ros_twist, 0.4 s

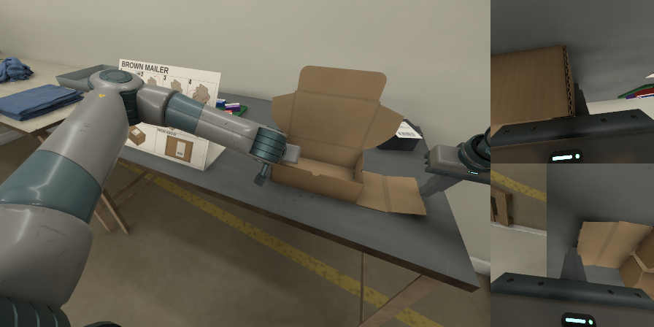R 656 -289 37, 38 -1 -93, 2 100 -1, 0. L 704 110 20, 78 -2 -63, 2 100 0, 9. Base. Head 20 39. Camera 134 28 440, 73 27 -63, 35 -94 0

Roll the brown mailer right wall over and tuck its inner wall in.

right_twist: {linear: {x: 0.001, y: 0.082, z: 0.048}, angular: {x: 0.34, y: 0.00, z: 0.01}}
right_gripper: {position: 0.000}
left_twist: {linear: {x: 0.000, y: 0.000, z: 0.000}, angular: {x: 0.00, y: 0.00, z: 0.00}}
left_gripper: {position: 0.007}
cmd_vel: {linear: {x: 0.000, y: 0.000}, angular: {z: 0.000}}
head: {pan: 0.00, tilt: 0.00}
